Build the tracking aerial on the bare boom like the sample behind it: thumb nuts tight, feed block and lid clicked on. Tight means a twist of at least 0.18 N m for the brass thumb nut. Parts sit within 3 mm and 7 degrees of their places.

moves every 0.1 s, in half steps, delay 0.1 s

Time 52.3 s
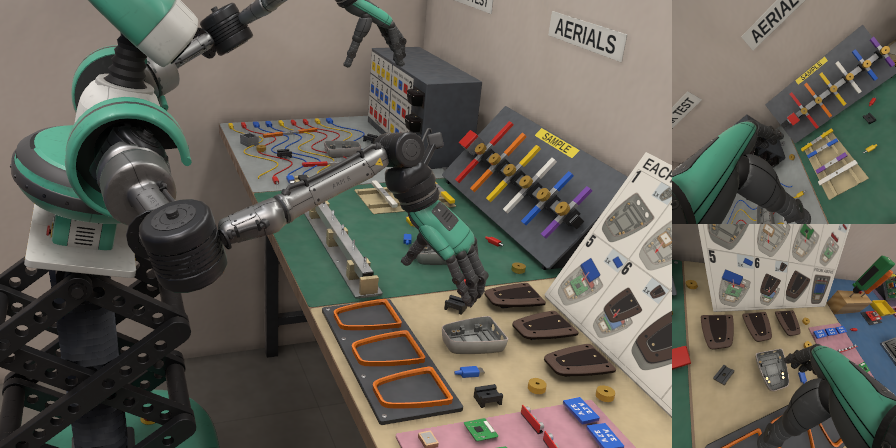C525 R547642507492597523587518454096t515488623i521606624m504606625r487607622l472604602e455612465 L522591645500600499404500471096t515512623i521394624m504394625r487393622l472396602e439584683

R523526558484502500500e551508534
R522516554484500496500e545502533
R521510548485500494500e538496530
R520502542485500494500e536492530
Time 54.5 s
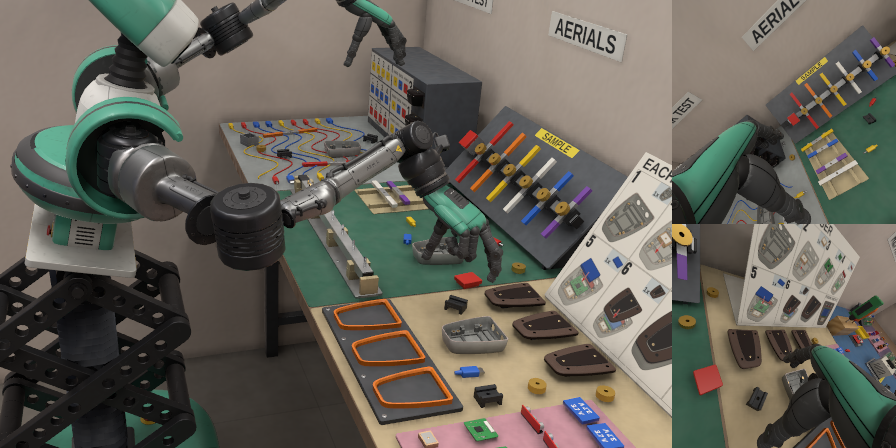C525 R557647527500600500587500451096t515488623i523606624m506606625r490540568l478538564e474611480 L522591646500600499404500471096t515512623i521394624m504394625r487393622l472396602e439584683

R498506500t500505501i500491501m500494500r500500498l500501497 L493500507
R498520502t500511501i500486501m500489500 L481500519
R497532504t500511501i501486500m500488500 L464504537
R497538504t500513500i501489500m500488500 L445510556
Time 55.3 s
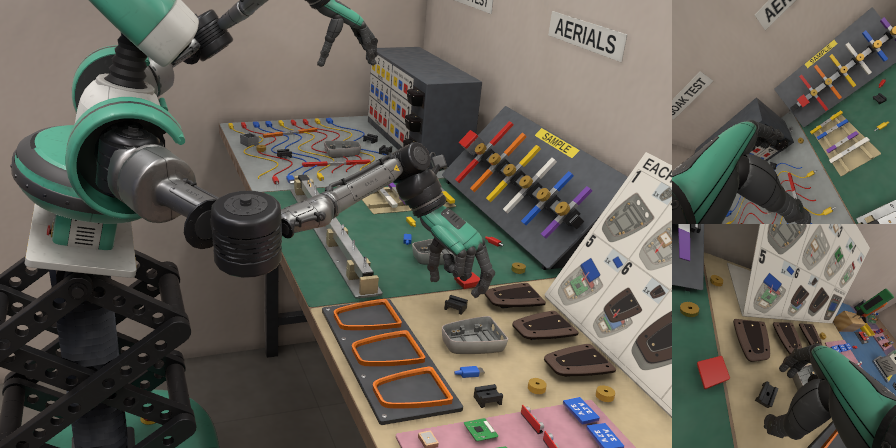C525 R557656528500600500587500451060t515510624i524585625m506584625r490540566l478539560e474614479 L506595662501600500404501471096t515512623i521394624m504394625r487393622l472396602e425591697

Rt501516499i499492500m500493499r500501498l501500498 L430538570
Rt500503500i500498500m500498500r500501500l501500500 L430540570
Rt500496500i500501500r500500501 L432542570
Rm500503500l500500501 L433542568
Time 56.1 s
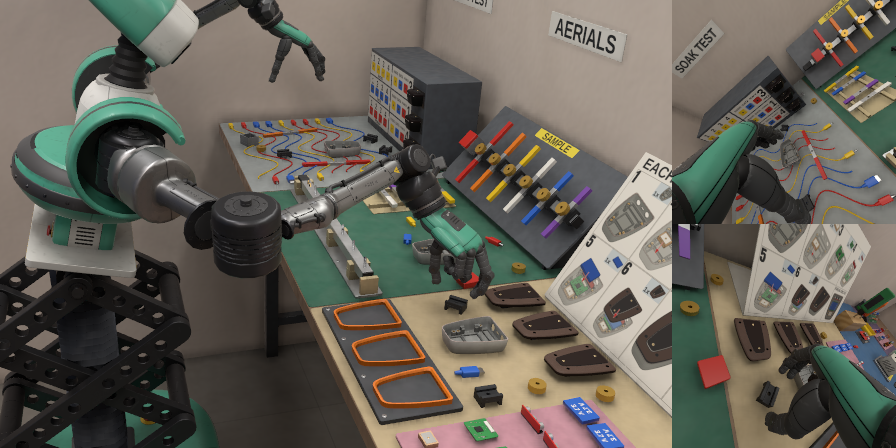C525 R557657528500600500587500451056t515511624i524582625m506583625r490540566l479539560e474614479 L477613693500600500404500471096t515512623i521394624m504394625r487393622l472396602e384604709

L432540570
L430538570
L430534570e419514471
L428530572
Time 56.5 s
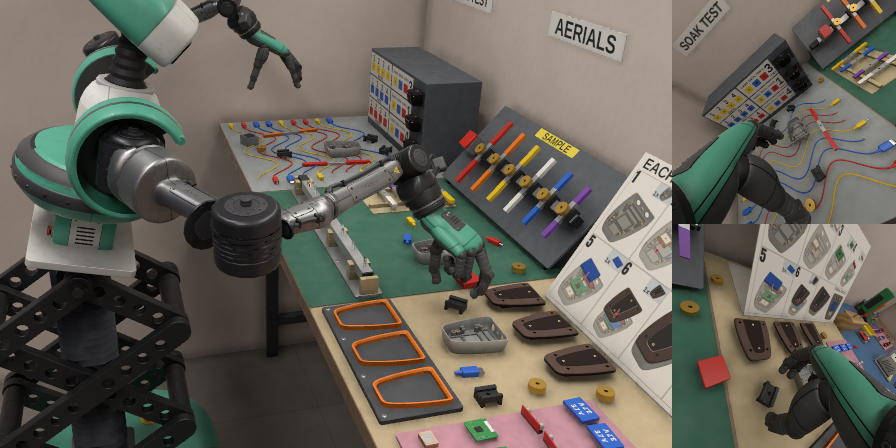C525 R557657528500600500587500451056t515511624i524582625m506583625r490540566l479539560e474614479 L462622708500600500404500471096t515512623i521394624m504394625r487393622l472396602e363607704

L433524568
L440518561
L452510549
L464504537
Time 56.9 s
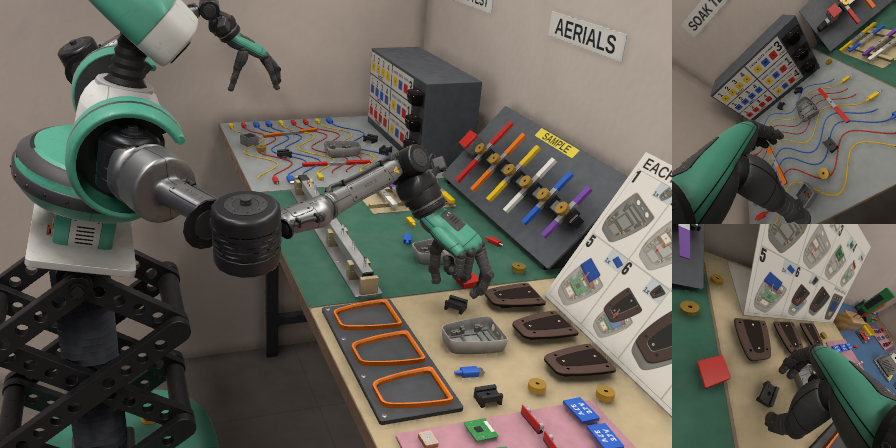C525 R557657528500600500587500451056t515511624i524582625m506583625r490540566l479539560e474614479 L449626721500600500404500471096t515512623i521394624m504394625r487393622l472396602e350609698

L478502525
L490500511
hold
hold
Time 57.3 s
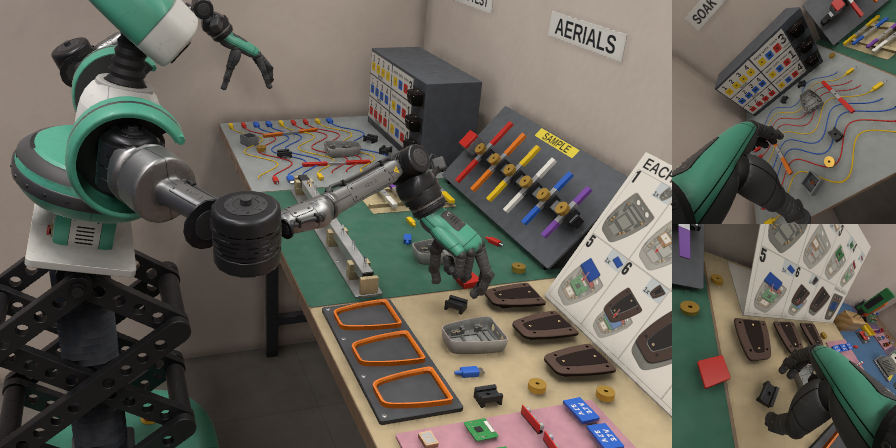C525 R557657528500600500587500451056t515511624i524582625m506583625r490540566l479539560e474614479 L445627726500600500404500471096t515512623i521394624m504394625r487393622l472396602e347609696

hold
R500502500t500506500i500495500m500495500
R500506500
R502510500i500495500
R504510501t500504500i500498500
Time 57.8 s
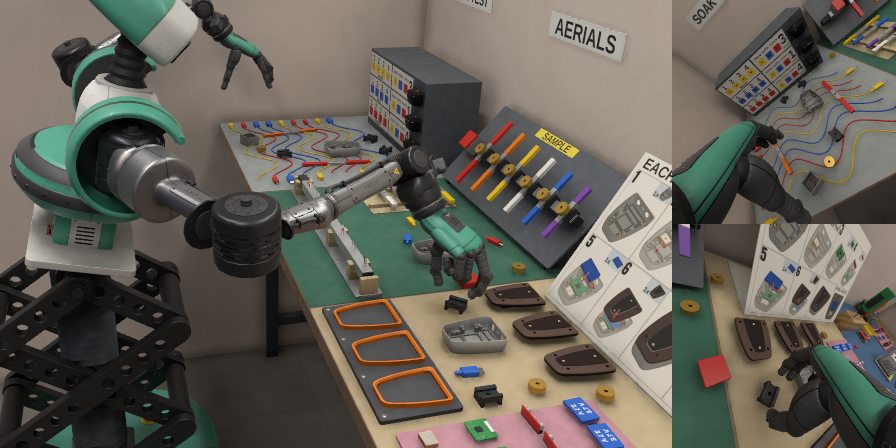C525 R557658528500600500587500451047t515516624i524578625m506578625r490540566l479539560e474614479 L445627726500600500404500471096t515512623i521394624m504394625r487393622l472396602e347609696

R504510499t501514498i499493499m500494499r500500498l500500498
R502510498t500502500i500498500m500499500r500500499l501500500
R500512500t499497500i500501500m500499500r500500501
R500512500t499493501m500501501r500500501l500500501
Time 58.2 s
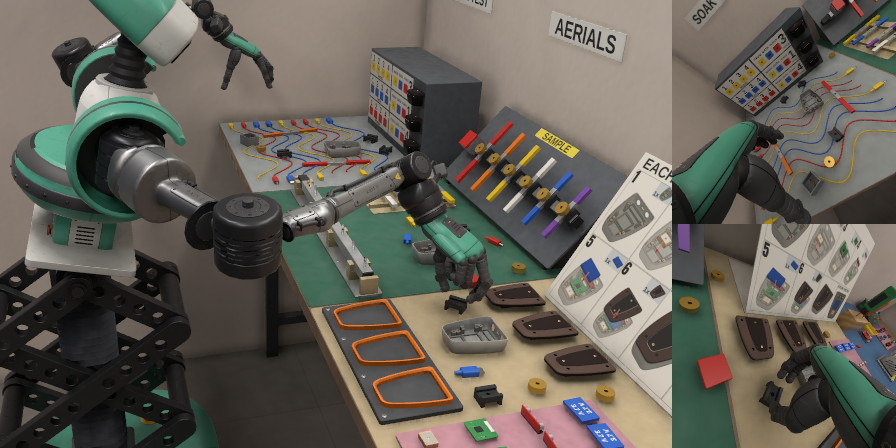C525 R558660528500600500587500451036t516523624i523573625m506575625r490540565l479539559e474615480 L445627726500600500404500471096t515512623i521394624m504394625r487393622l472396602e347609696

R500510500
R500510500502500500500
R500512500
R500510500
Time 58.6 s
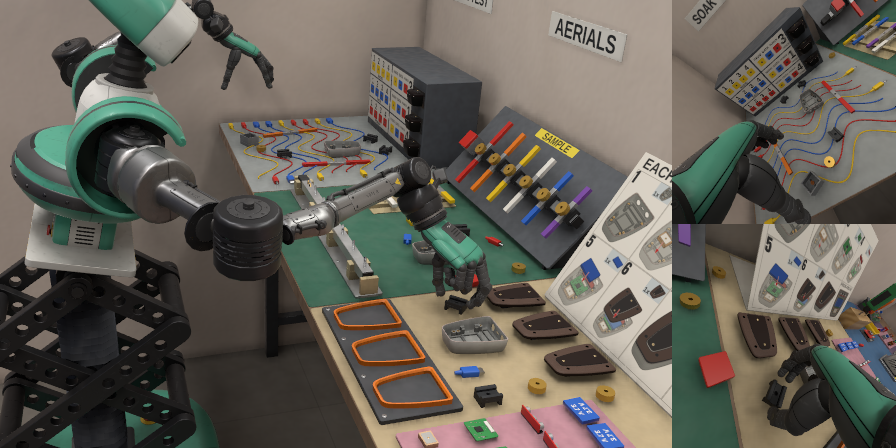C525 R558663528500600501587500451043t515518624i523576625m506576625r490540566l478539560e474616480 L445627726500600500404500471096t515512623i521394624m504394625r487393622l472396602e347609696

R500508500
R500508500
R500508500
R500506500
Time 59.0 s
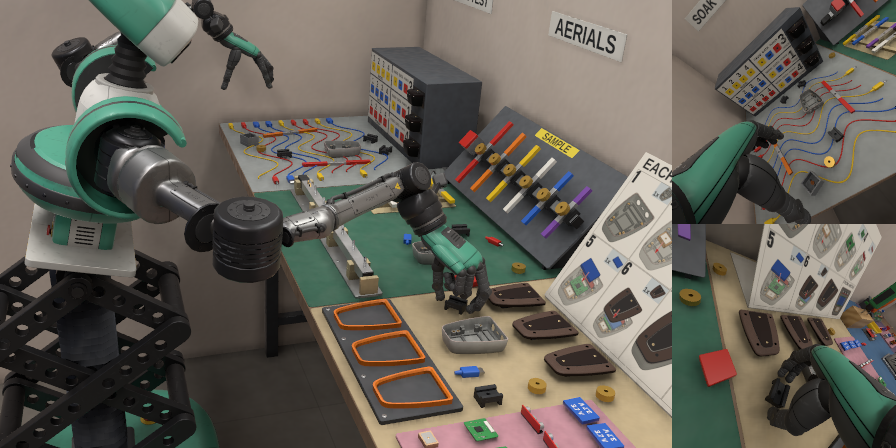C525 R558665528500600501587500451043t515518625i523576625m506576625r490540566l478539560e474616480 L445627726500600500404500471096t515512623i521394624m504394625r487393622l472396602e347609696

R500506500
R500508500
R500508500
R498508500
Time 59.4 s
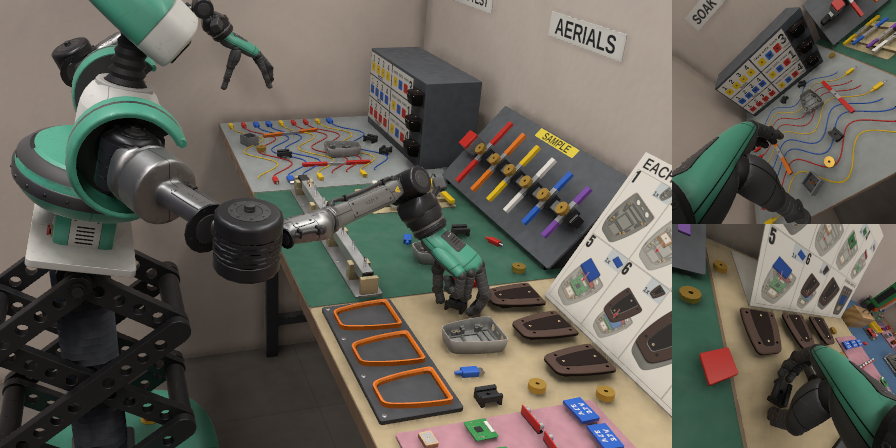C525 R558666528500600501587500451043t515518625i523576625m506575625r490540566l478539560e474617480 L445627726500600500404500471096t515512623i521394624m504394625r487393622l472396602e347609696

R500500500
hold
hold
Rm501501500
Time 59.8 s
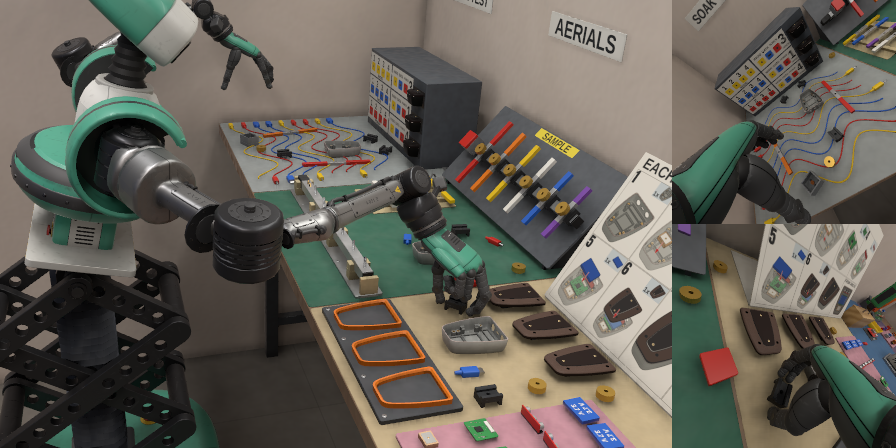C525 R558666528500600501587500451043t515518625i523576625m506576625r490540566l478539560e474617480 L445627726500600500404500471096t515512623i521394624m504394625r487393622l472396602e347609696

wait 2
R498498500t500506500i500496500m500495500
R498496500
Ri500496500
R500496498t500505500i500496500m500495500
Rt500504500i500496500m500495500
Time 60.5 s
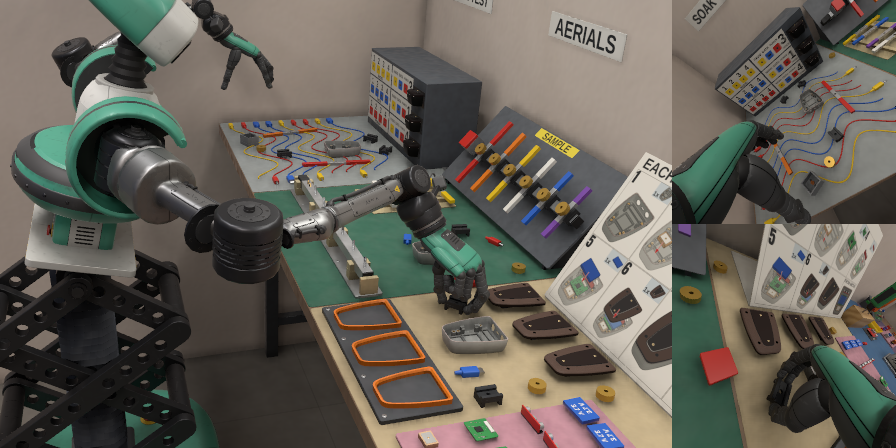C525 R558666528500600501587500451033t515523625i523572625m507571625r490540566l478539560e474617480 L445627726500600500404500471096t515512623i521394624m504394625r487393622l472396602e347609696

Rt500505500i500496500m500495500
Rt500500499i500498500m500501500
Rt501512497i500496499m499495498r500500499l501500499
Rt502522493i499492498m499490496r500500497l501500497
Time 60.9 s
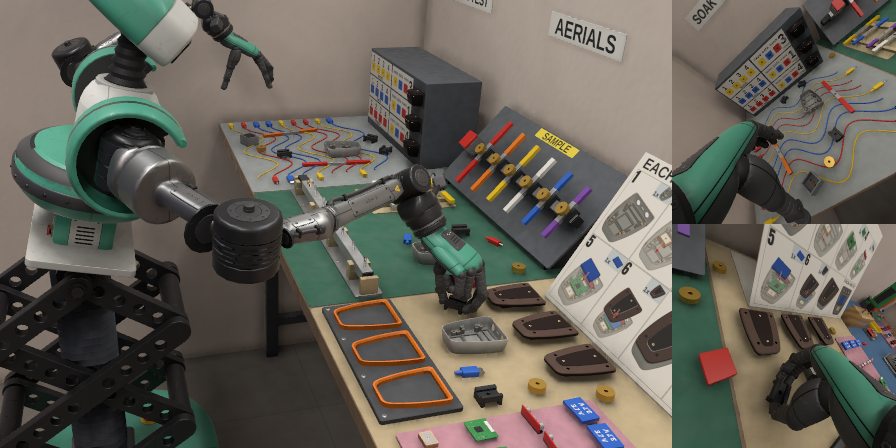C525 R558665528500600501587500451030t515524625i523569625m507569626r490540566l478539560e474617480 L445627726500600500404500471096t515512623i521394624m504394625r487393622l472396602e347609696

Rt503530490i499487496m499486494
R500496502t502528490r500500497l501500497
R500480502t502527491m500486495r500500497l501500497
R496462501500498500500r500500497
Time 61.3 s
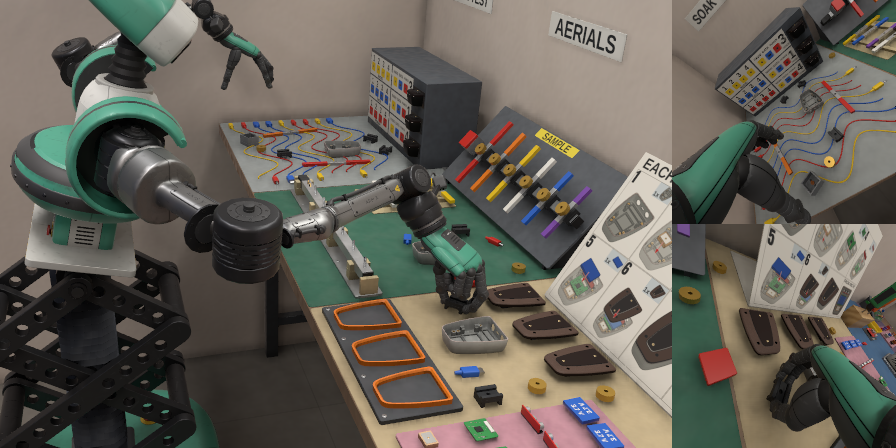C525 R558665528500600501587500451026t515527624i524568625m506568625r490540563l479539557e474617480 L445627726500600500404500471096t515512623i521394624m504394625r487393622l472396602e347609696

R482448511500490500500r500500497l500500498
R466444523500478500500r500500497l500500498
R450452533500470500500
R441462539500466500500r500501498l500501498
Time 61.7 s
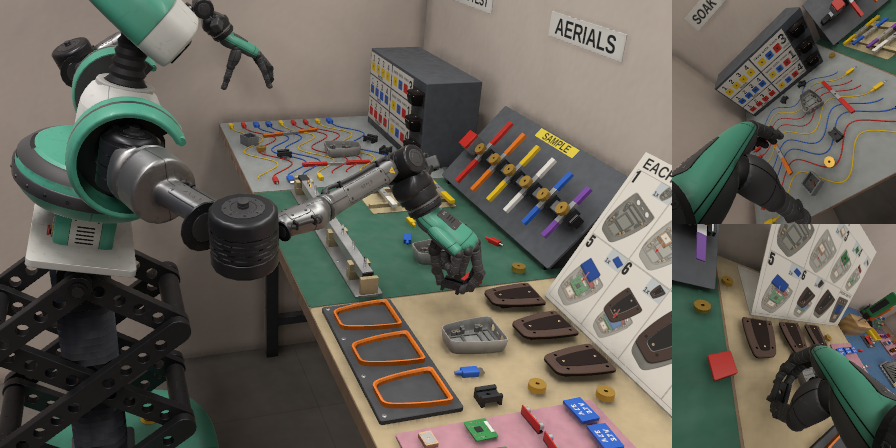C525 R554656530500600501591500458026t515527624i524568625m507568625r490540559l479539554e472614478 L445627726500600500404500471096t515512623i521394624m504394625r487393622l472396602e347609696

R439472543500464500500
R437478543500464500500
R436484545502464500500r499501499l500501499
R436486545502464500500
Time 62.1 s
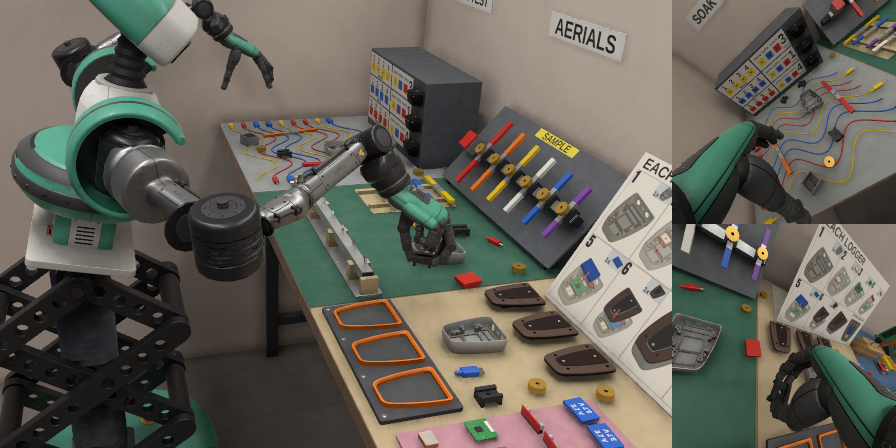C525 R541649539501600500598499482026t515527624i524568625m507568625r491540557l479540552e467612473 L445627726500600500404500471096t515512623i521394624m504394625r487393622l472396602e347609696

R434488544502464502500
R434490544502464502500t504528491r500502499l500501499
R434494544500462500500
R436498545500464500500
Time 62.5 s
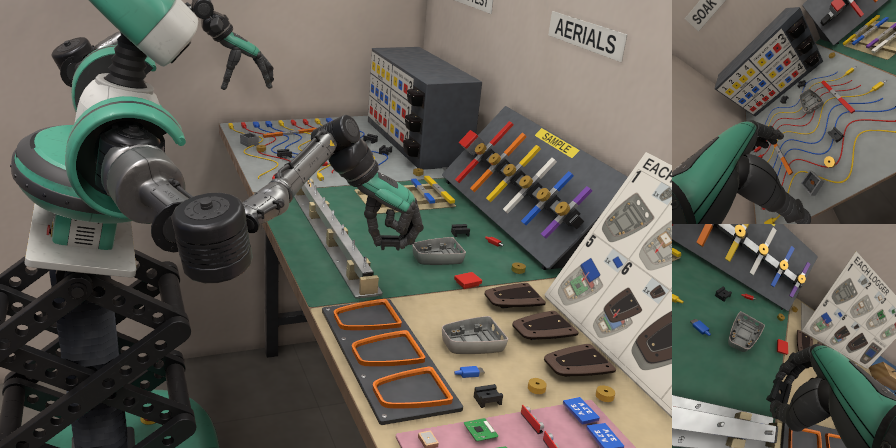C525 R527647549501600501600499509026t515527624i524568625m507568625r490542556l478541551e463611470 L445627726500600500404500471096t515512623i521394624m504394625r487393622l472396602e347609696

R441502539502474502500
R450506533502484502500
R471512520502492500500
R489516508
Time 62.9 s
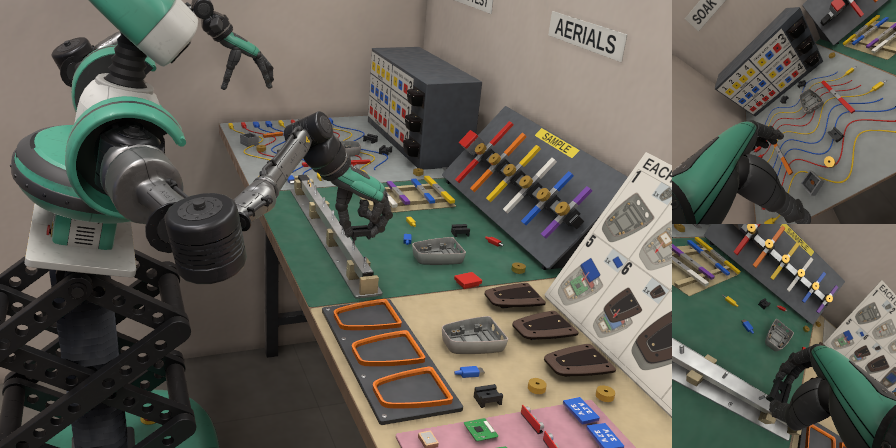C525 R515647557500600501596499529026t516527624i524568625m507568625r490543556l478542550e462611469 L445627726500600500404500471096t515512623i521394624m504394625r487393622l472396602e347609696

hold
R500504500
hold
hold
hold
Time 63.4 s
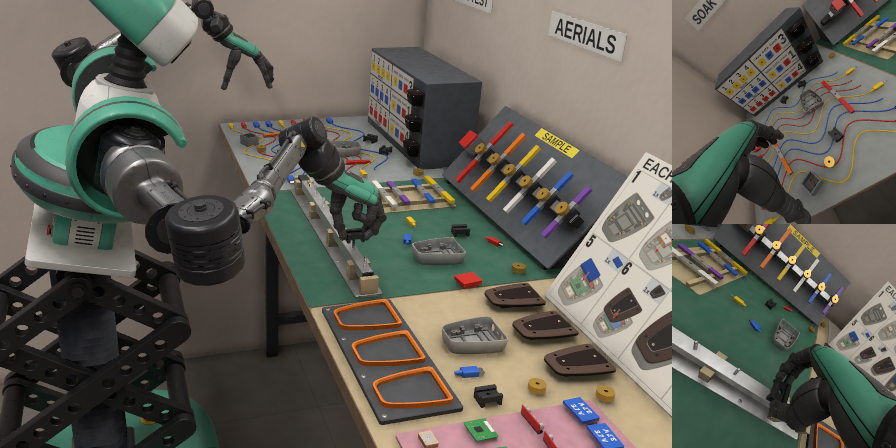C525 R513649558500600502595499530026t516527625i524568625m507568625r490543556l478542550e462612469 L445627726500600500404500471096t515512623i521394624m504394625r487393622l472396602e347609696

R500502500498498500500
R500506500
R500508500
R500508500
R498506500
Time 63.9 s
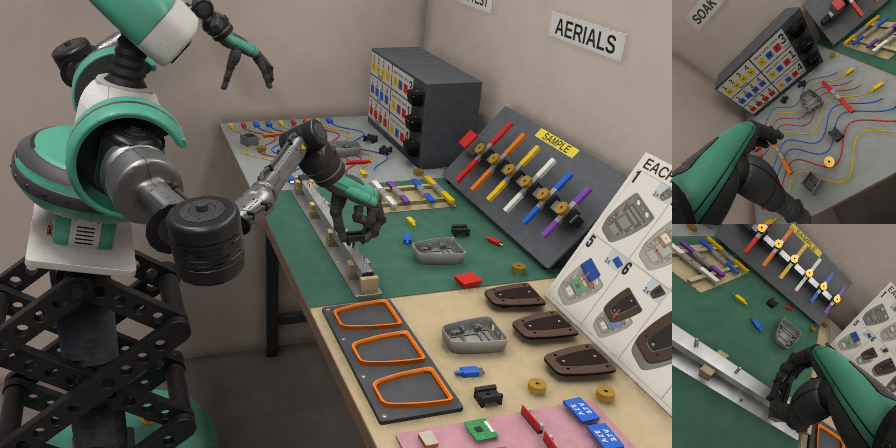C525 R514651558500600501595499531026t516527625i524568625m507568625r490543556l478542550e462612469 L445627726500600500404500471096t515512623i521394624m504394625r487393622l472396602e347609696

R498506500
R500506500
R500508500e498494498
R500510500
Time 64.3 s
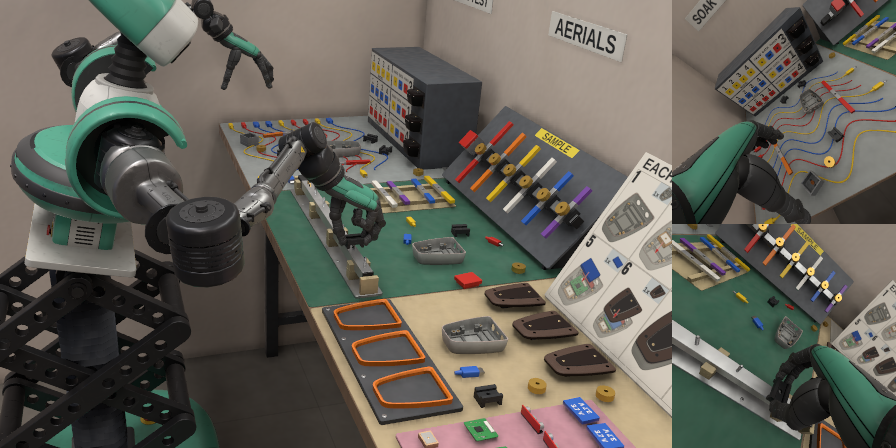C525 R513652558500600501595499531026t516527625i524568625m507568625r490543556l478542550e462612469 L445627726500600500404500471096t515512623i521394624m504394625r487393622l472396602e347609696

R500510500
R500510500
R500510500
R500510500
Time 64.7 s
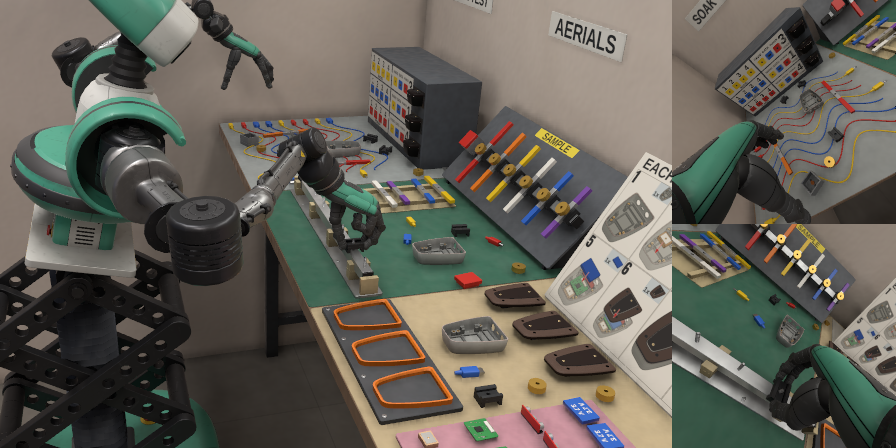C525 R513654558500600501595499531026t516527625i524568625m507568625r490543556l478542550e461612469 L445627726500600500404500471096t515512623i521394624m504394625r487393622l472396602e347609696

R500510500
R500508500
hold
R498502500
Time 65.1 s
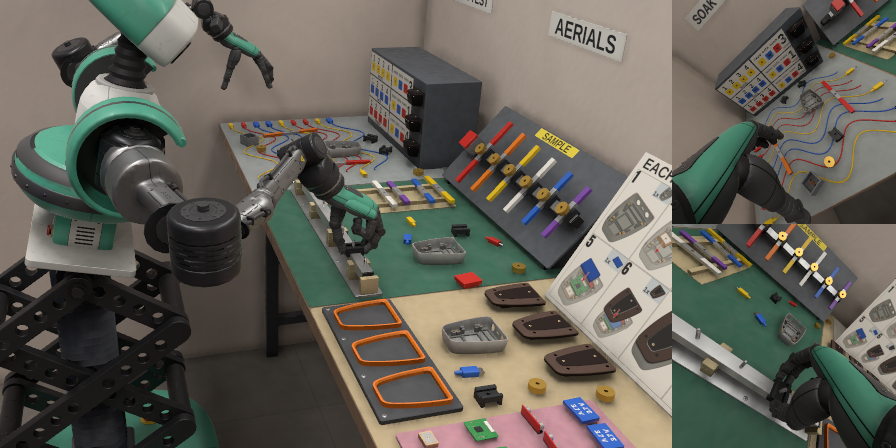C525 R513656558500600501595499531026t516527625i524568625m507568625r490543556l478542550e461612469 L445627726500600500404500471096t515512623i521394624m504394625r487393622l472396602e347609696

hold
hold
hold
R500498498t501514496i499493499m499493498
Rt500499500i500499500m500499500
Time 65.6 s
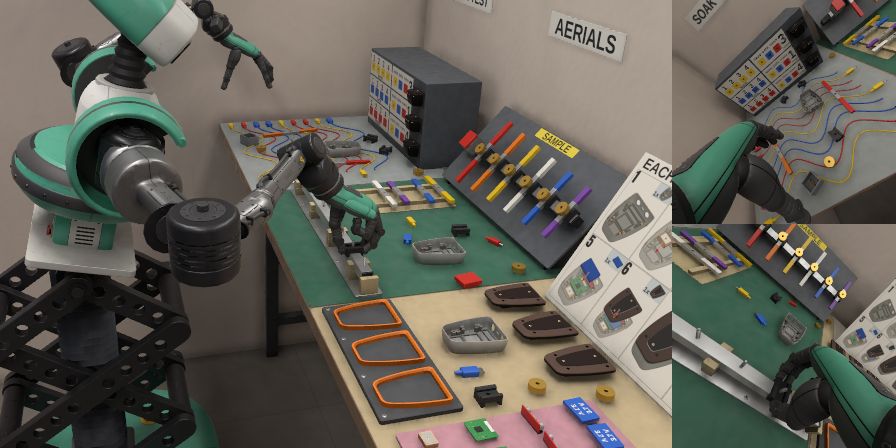C525 R513656558501600501595499531026t516527625i524568625m507568625r490543556l478542550e461612469 L445627726500600500404500471096t515512623i521394624m504394625r487393622l472396602e347609696

R500498500i500501500m500501500
Rt500499500i500501500m500502500
R500498500t500499500i500502500m500502500
R500494500t500498500i500503500m500503500
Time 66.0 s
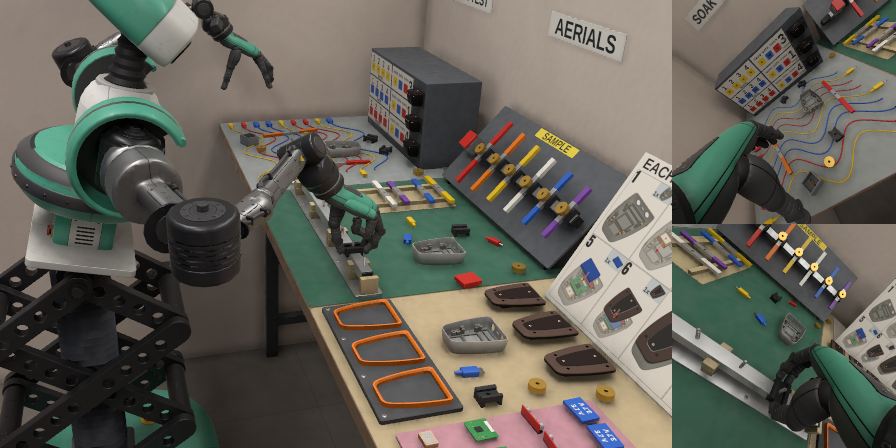C525 R513656558500600501595499531031t516524625i524570625m507570625r490543556l478542550e461612469 L445627726500600500404500471096t515512623i521394624m504394625r487393622l472396602e347609696

R500478500t500491500i500509500m500508500r500500503l500499503
R504462503t500487500i500513500m500512500r500499504
R518460513i499509500m500509500r500498507l501498506
R536468528500502502500i499503500l501499503
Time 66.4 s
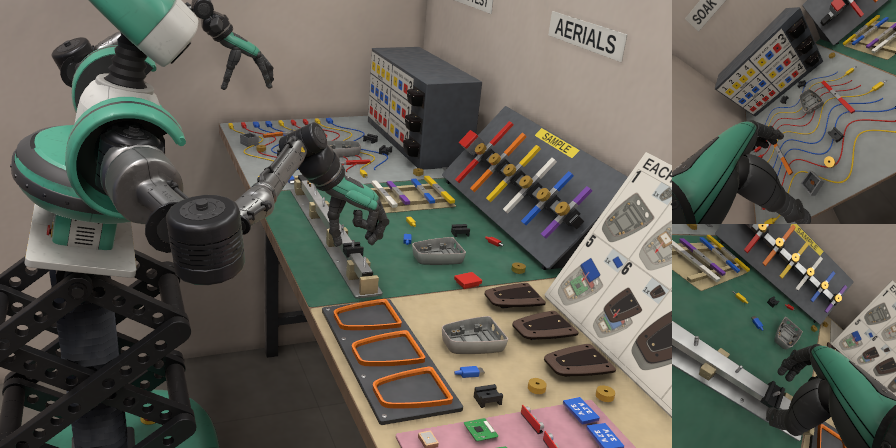C525 R514651559501600501595499531051t516514625i524581625m507580626r490542559l478541553e462612469 L445627726500600500404500471096t515512623i521394624m504394625r487393622l472396602e347609696

R560480546500504502500t499498500r500501503
R578490561500506500500r500500502l500500502
R587496568498508498500r500500502e573506578
R589498568498508498500r500499502e566502583
